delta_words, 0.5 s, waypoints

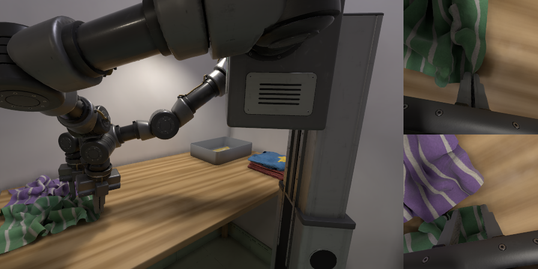R -437 377 670, -4 100 6, 90 2 43, 35. L -315 359 559, -16 98 14, 78 4 62, 2. Base. Camera 391, 0 21 98, 100 -2 0

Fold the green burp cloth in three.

R down 5 away 1 tipaway 0 close 10 L left 1 down 1 tipaway 0 close 2 B500500500
